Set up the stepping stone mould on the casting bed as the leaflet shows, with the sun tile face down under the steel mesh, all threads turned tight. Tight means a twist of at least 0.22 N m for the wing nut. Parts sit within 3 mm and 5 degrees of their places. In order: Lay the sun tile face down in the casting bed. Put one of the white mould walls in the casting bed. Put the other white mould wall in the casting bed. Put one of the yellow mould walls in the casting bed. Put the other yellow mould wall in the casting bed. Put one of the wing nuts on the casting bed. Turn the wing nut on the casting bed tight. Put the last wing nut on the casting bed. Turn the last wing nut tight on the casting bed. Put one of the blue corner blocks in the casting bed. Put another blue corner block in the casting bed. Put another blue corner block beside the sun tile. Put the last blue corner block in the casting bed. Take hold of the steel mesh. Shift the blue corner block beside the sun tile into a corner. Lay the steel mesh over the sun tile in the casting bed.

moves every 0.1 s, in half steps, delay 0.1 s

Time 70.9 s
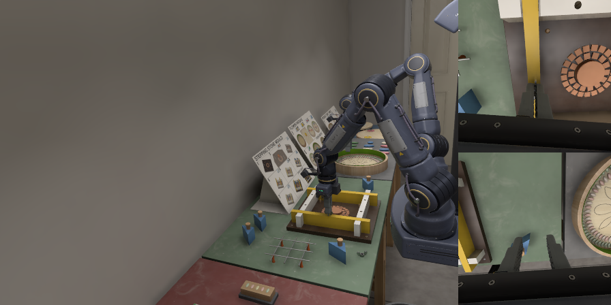C518 R627640638500600500548500588036e690547607 L574666541500600500572500569002e600548497

L501500497500590500500
L501500497500590500500
L501500497500588500500
L501500497500590500500
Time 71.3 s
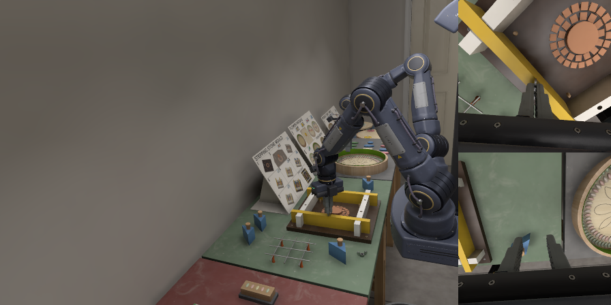C518 R627640638500600500548500588036e690547607 L574666541500600500599500511002e596550492

L501500497500588500500
L501500497500578500500
L501498497500564500500
L501498497501538502500
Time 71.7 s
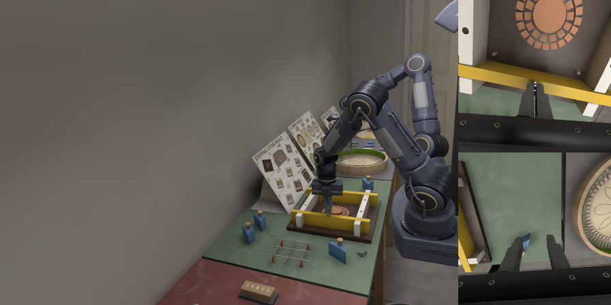C518 R627640638500600500548500588036e690547607 L574666541500600500589500454003e592551489

hold
hold
L501498497500504500516
hold
hold
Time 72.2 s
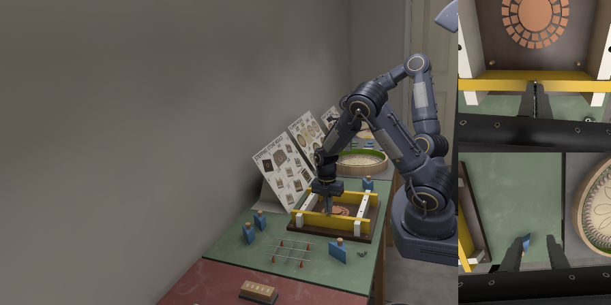C518 R627640638500600500548500588036e691547607 L574666541500600500583500445003e592551489

L501498497500502500500
hold
hold
L502498499
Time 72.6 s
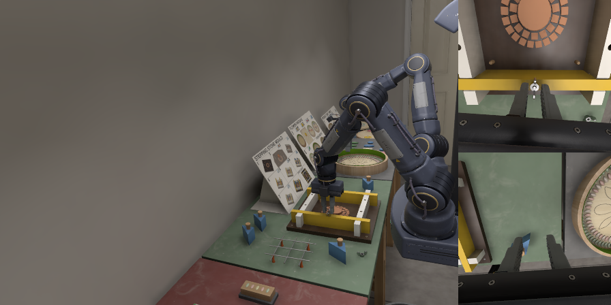C518 R627640638500600500548500588036e690547607 L574666540500600500583500444019e592551489

L502486499
L504470495500498500500
L509452474500490500500
L520450448497480499534
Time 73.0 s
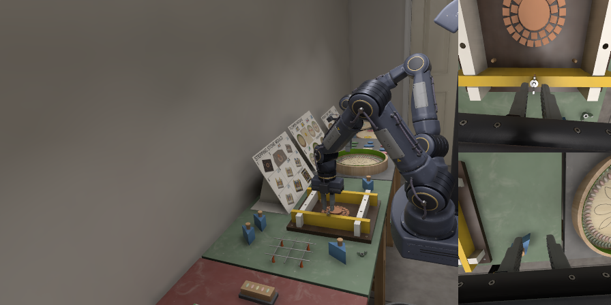C518 R627641638500600500548500588036e691547607 L575661538500600500585500447019e596549484

L529478415493468500500
L537514392493458500500
L539532383494454502500
L541534380492454503500
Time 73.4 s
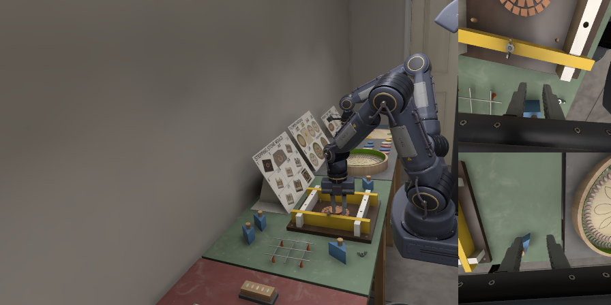C518 R627640638500600500548500588036e690547607 L582661518500600496596499472039e605545473

L539530388491456501500
L533526404492462503500
L524520430494472502500
L517512457496484501500
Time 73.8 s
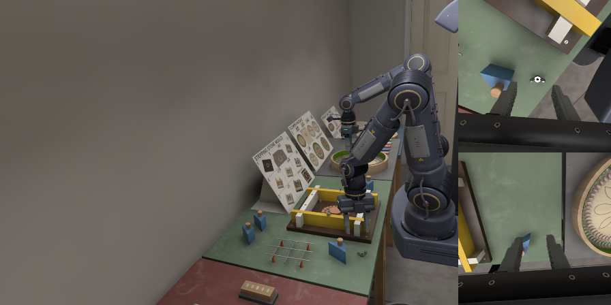C518 R627640638500600500548500588036e690547607 L589667498500600491600500500053e611544465

L509506477498492501500
hold
L502498499
hold
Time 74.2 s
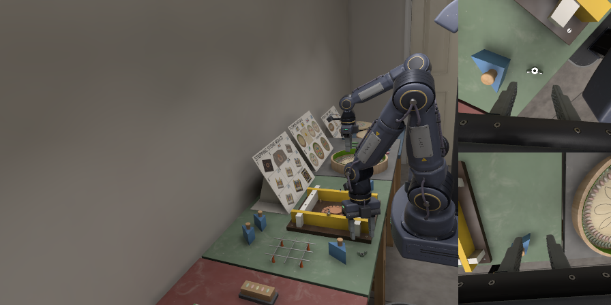C518 R627640638500600500548500588036e690547607 L590668495500600490600500503053e612544464

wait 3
L503500501
hold
L502500499
hold
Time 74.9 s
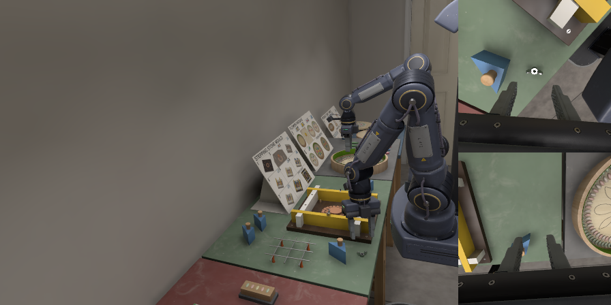C518 R627640638500600500548500588036e690547607 L590668495500600490600500503053e612544465

hold
L501508497
L501520497
L501540497
L501556497
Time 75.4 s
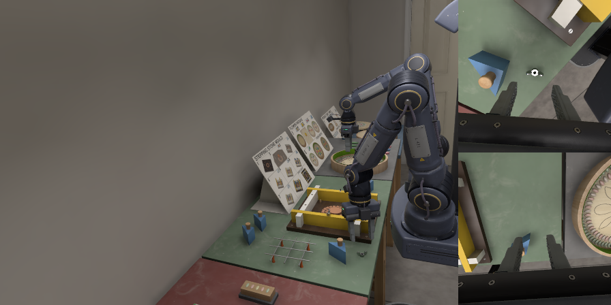C518 R627640638500600500548500588036e690547607 L589671495500600490600500503053e610544466

L502560499
L502552499
L502540499
L502526499500500500460
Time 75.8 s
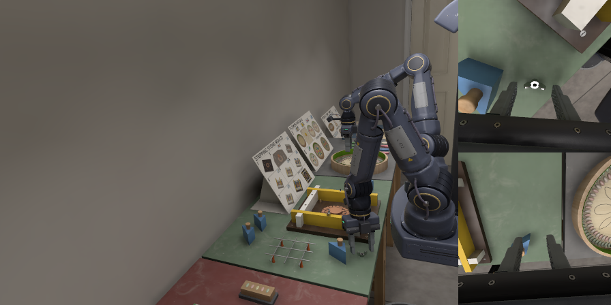C518 R627640638500600500548500588036e690547607 L589683495501599490600500503053e596549479

L502512499500500500460
L502502499500502500460
hold
L502500499500500500460
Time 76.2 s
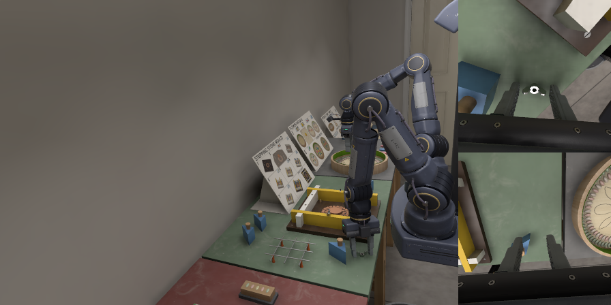C518 R627640638500600500548500588036e690547607 L590685495501599490600500502035e593551484

L500500500500498500490
L499498498500500500490
L501486497500500500490
L502468499
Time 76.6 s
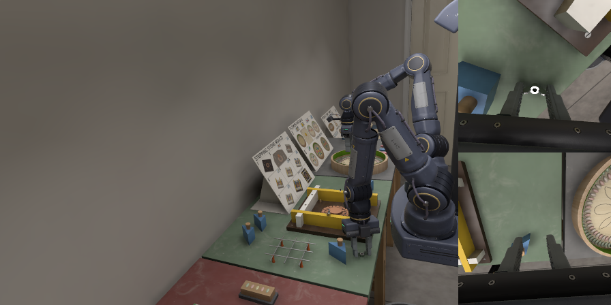C518 R627640638500600500548500588036e690547607 L589684495501599490600500503035e594550483

L502440499
L501418502499498503500
L500406522501490502500
L500410549502478499500
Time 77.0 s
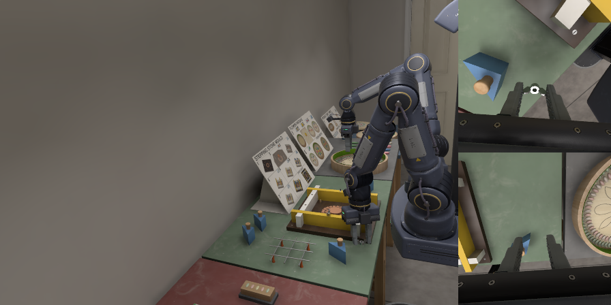C518 R627640638500600500548500588036e690547607 L589671495499599490600501504034e606545470

L499438583502462499500
L500472609503450501500
L498492623503442501500
L499498622504442502500
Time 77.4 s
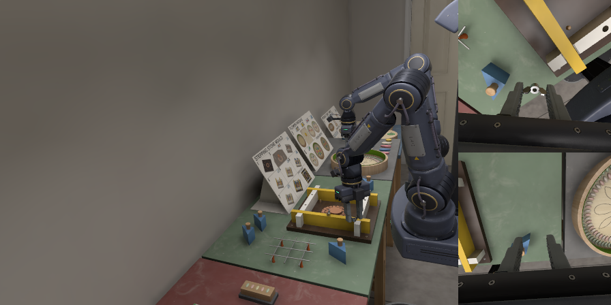C518 R627640638500600500548500588036e690547607 L589660518502600491592501539034e608544474

L500498624506440501500
L504498626504438499500e481512596
L509498625503434501500
L515498623503432501500
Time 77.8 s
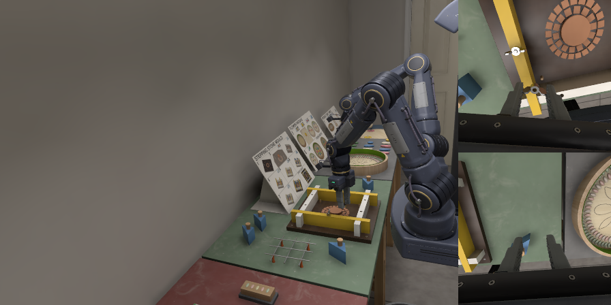C518 R627640638500600500548500588036e690547607 L589660541505600495571500571034e603546488

L521496622503430501500
L527498617503428498500
L531498612502426496500
L535498610501426497500
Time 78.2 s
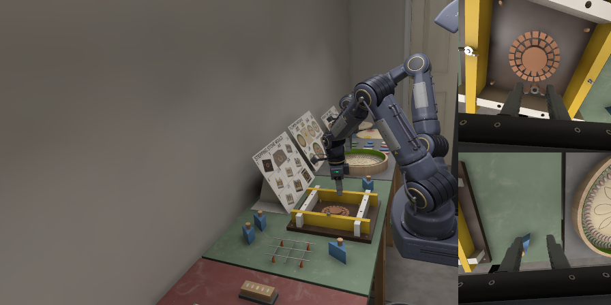C518 R627640638500600500548500588036e691547607 L594659566508600499526499597034e605549508

L534504603501432497500
L530512586501444497500
L518520554501464497500
L509524523502482499500
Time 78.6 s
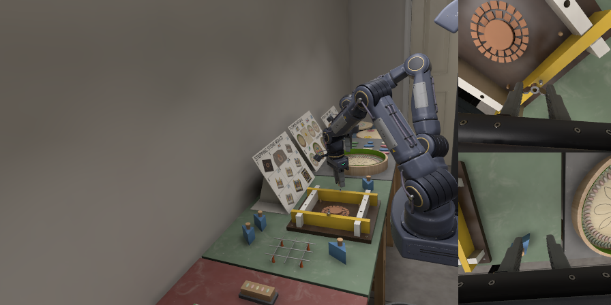C518 R627641638500600500548500588036e691547607 L601661588510599502478500598034e611556526

L502516503
hold
L501500497500500500500
hold
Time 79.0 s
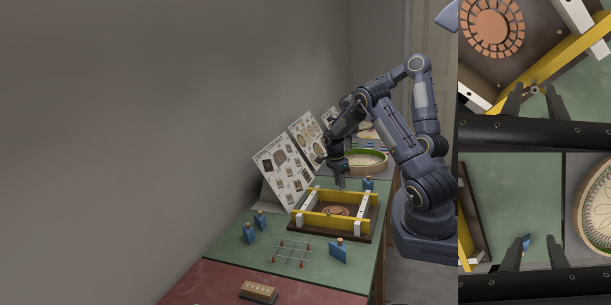C518 R627640638500600500548500588036e691547607 L601664589510599503475500597034e611557527

hold
L501504497
L501510497
L502512496
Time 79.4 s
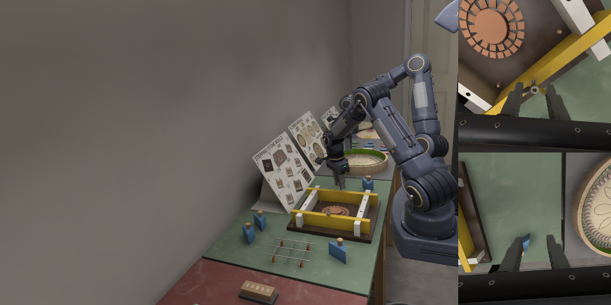C518 R627640638500600500548500588036e691547607 L601665589510599503475500597034e611557528

L501512497
L501510497
L501510497500502500500
L501506497500514500500
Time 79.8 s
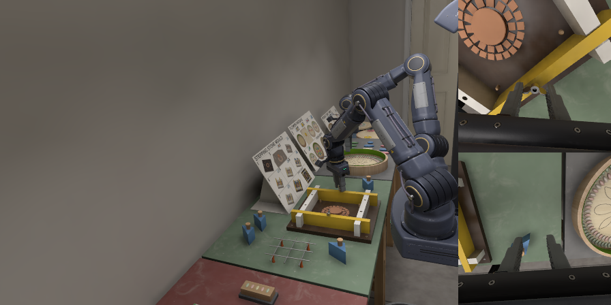C518 R627640638500600500548500588036e691547607 L601667589510599503475500597035e611558529

L501504497500532500500
L501504497500558500500
L501504497500584500500
L501504497500600500500
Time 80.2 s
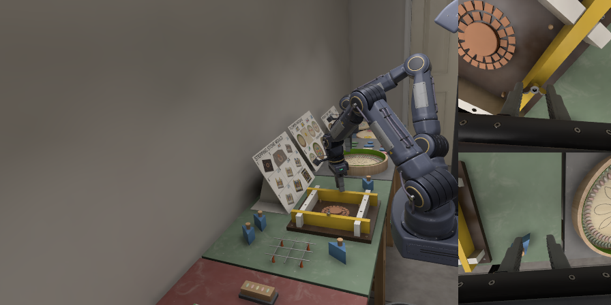C518 R627640638500600500548500588036e690547607 L601667589510599499506500600034e608559529

L499504496502598499500
L501504497502562499500
L501504497500524500500
hold
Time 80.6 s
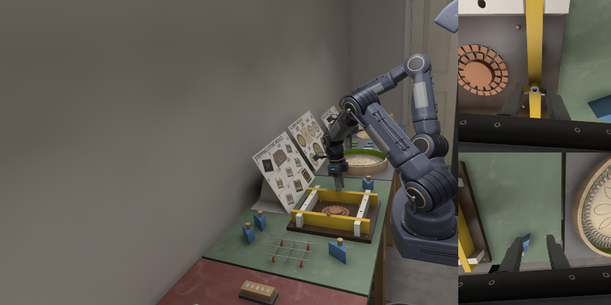C518 R627640638500600500548500588036e691547607 L601667589509599494558500582034e603562530

hold
L501504497500502500512
hold
hold
hold
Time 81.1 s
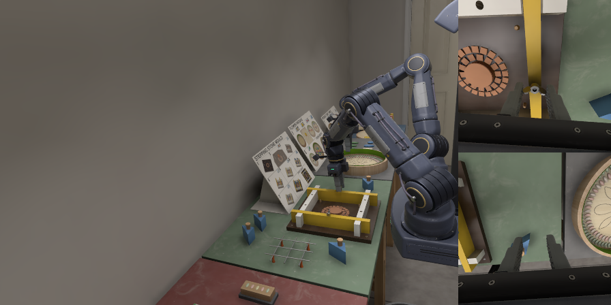C518 R627640638500600500548500588036e690547607 L601667589509599494558500581034e603562530

hold
hold
L501502497
hold
L501494497504500502500
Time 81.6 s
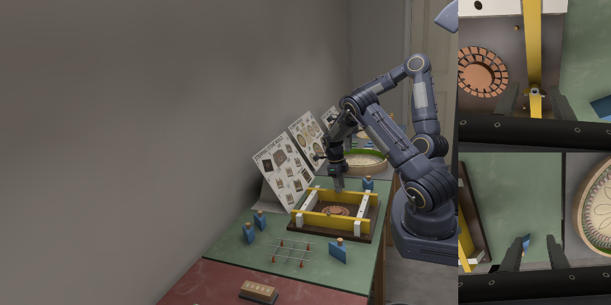C518 R627641638500600500548500588036e691547607 L601668589509599493558500581046e603562530

L501492497507500507500
L500488500508500512500
L500486500508500512500
L492490503506500508500
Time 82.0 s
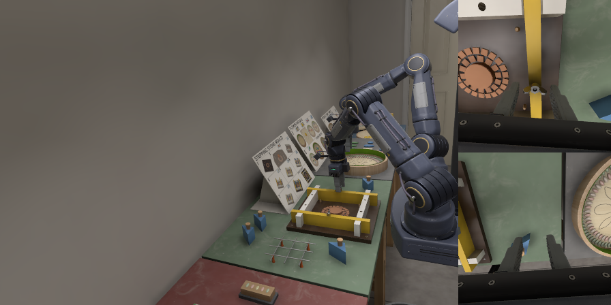C518 R627640638500600500548500588036e691547607 L601667589504600497558500581046e605560528

L480496509503498505500
L479498519
L492498530
L509500535
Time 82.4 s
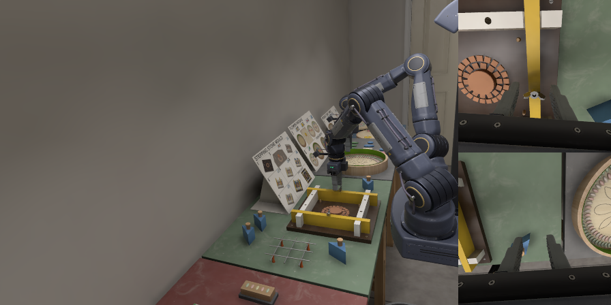C518 R627640638500600500548500588036e691547607 L598665591500600500558500582046e606560529

L527498532
L539498522
L543498509
L539500493
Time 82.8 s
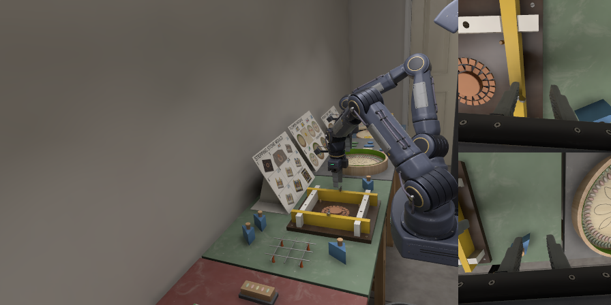C518 R627640638500600500548500588036e691547607 L602665598500600500558500582046e609562534

L535500476502498499500
L528500463
L512498458500496500500
L489498466
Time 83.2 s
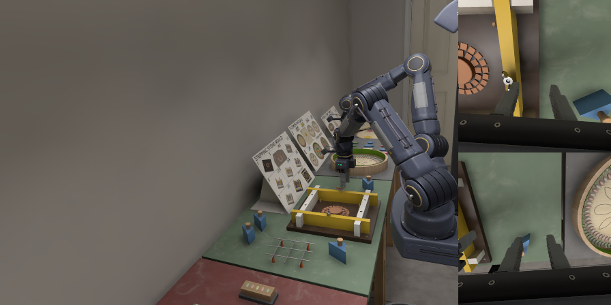C518 R627640638500600500548500588036e691547607 L609666594500600501557499582046e612558531

L473498475
L462500490497496499500
L457500508
L461500524500496500500
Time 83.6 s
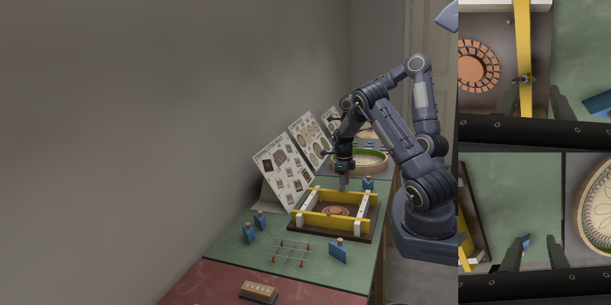C518 R627640638500600500548500588036e691547607 L605665590500600500556500583046e610558529

L476498536
L499498534
L520498525500498500500
L534498513
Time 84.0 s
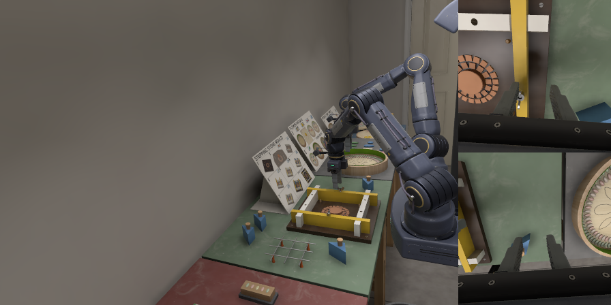C518 R627640638500600500548500588036e691547607 L600666597500600499554500584047e609563534

L542498498503498501500
L542498480
L535498466500496500500
L517500461
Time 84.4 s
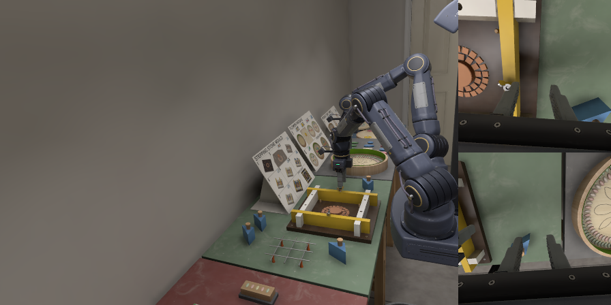C518 R627641638500600500548500588036e691547607 L608666596500600500553500585046e613560533

L495498465
L476500473499498498500
L461500486499496498500
L455500502
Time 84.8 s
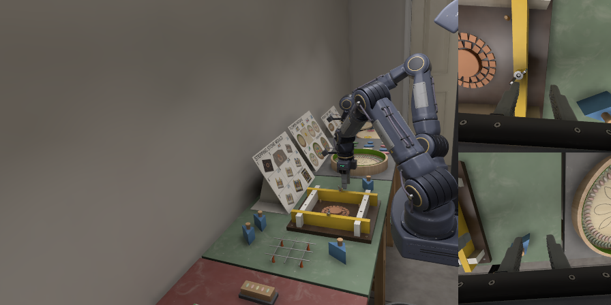C518 R627640638500600500548500588036e691547607 L607666591500600500552500586046e612558530

L460500520
L474500533501498502500
L492498535
L512498528501498502500
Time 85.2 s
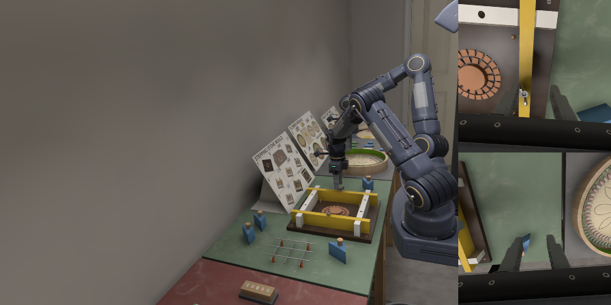C518 R627641638500600500548500588036e691547607 L599666596500600500550500587047e609562533

L531498520503498501500
L533498509
L520498501500498500500
hold
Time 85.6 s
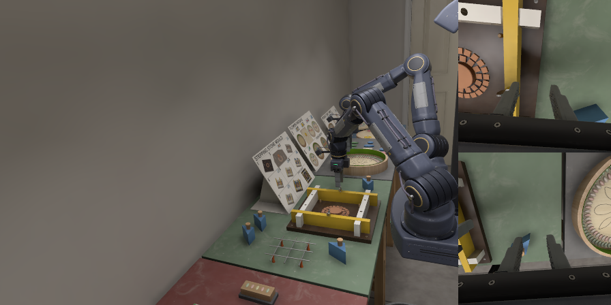C518 R627640638500600500548500588036e691547607 L604666599500600500549500587047e611562535

L503498498
L503498498502500499500
hold
hold
